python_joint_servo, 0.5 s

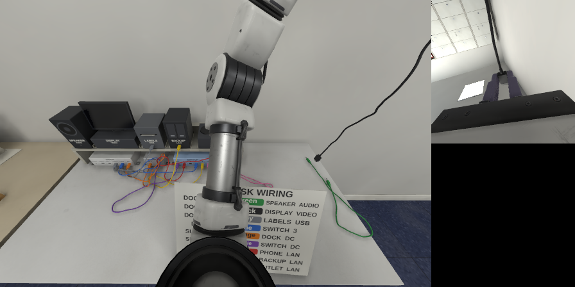R joints 3 120 26 68 -86 -66 -11, 563 -393 858, 17 -99 3, 99 17 0, 19. Torso joints 629. Base. Head 0 43. Camera 253 0 626, 73 0 -68, 0 -100 0
arm.servo_j([0.059, 2.100, 0.456, 1.182, -1.504, -1.154, -0.199])
arm.gripper.move(0.019)
torso.move(0.629)
base.move(0.000, 0.000, 0.000)
head.move(-0.001, 0.751)

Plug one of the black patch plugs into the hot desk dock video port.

arm.gripper.move(0.000)
